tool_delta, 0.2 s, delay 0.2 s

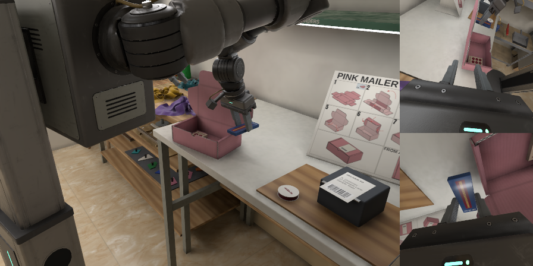R 136 410 932, 27 94 21, -62 1 78, 39. L -82 338 1207, 61 56 -56, -66 -2 -75, 39. Base. Camera 526, -1 42 91, 100 2 0

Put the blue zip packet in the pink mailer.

R530590534493500481497 L500500500 B500500500
